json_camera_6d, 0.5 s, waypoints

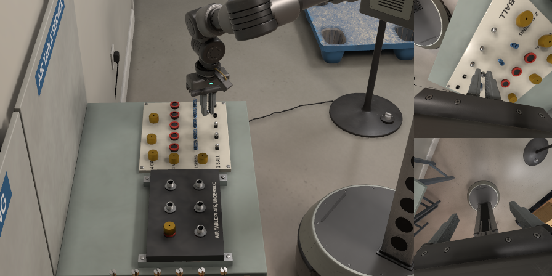R 422 -583 2081, -1 78 63, 60 -50 62, 110. L 2 -79 1931, -1 78 63, -93 23 -29, 11. Camera 2088, 1 -78 -63
{"right": {"position": [0.422, -0.583, 2.081], "rotation": [-0.797, -0.383, 0.467, 0.604, -0.498, 0.623], "gripper": 0.110}, "left": {"position": [0.002, -0.079, 1.931], "rotation": [0.367, 0.589, -0.720, -0.930, 0.228, -0.288], "gripper": 0.011}}

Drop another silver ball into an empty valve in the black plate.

{"right": {"position": [0.422, -0.583, 2.081], "rotation": [-0.796, -0.383, 0.468, 0.605, -0.498, 0.622], "gripper": 0.110}, "left": {"position": [-0.062, 0.030, 1.786], "rotation": [0.367, 0.584, -0.724, -0.930, 0.227, -0.288], "gripper": 0.009}}
